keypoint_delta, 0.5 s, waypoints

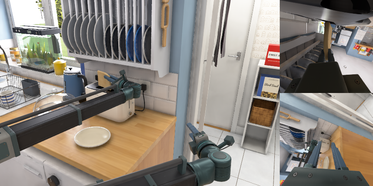R 198 465 731, -11 13 99, 29 95 -9, 34. L -194 411 1234, -71 -10 70, -70 28 -66, 9. Camera 1592, 0 39 92, 100 0 0

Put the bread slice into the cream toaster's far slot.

R500499500501501500501501500 L495518505499536499504538507
